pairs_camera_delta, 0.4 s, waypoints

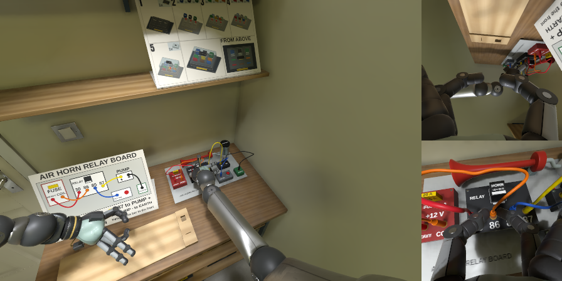R -68 168 928, -21 4 98, 95 -22 21, 8, tips 0 -12 145, 23 103 129, 0 14 147, -23 102 129. L -283 293 591, 67 30 68, -43 -59 69, 21, tips 0 20 129, 23 -103 129, 0 -19 130, -23 -103 129. Base. Camera 792, 0 -77 -64

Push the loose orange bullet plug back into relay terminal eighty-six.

R: position x=+0 y=+0 z=+0 grip=-8 thumb thumb_x=+0 thumb_y=+19 thumb_z=-11 index index_x=+0 index_y=-8 index_z=+7 middle middle_x=+0 middle_y=-33 middle_z=-19 ring ring_x=+0 ring_y=-8 ring_z=+7 | L: position x=+0 y=+0 z=+0 grip=-1 thumb thumb_x=+0 thumb_y=+0 thumb_z=+0 index index_x=+0 index_y=+0 index_z=+0 middle middle_x=+0 middle_y=+0 middle_z=+1 ring ring_x=+0 ring_y=+0 ring_z=+0 | base forward=+0 left=+0 turn_left=+0.0
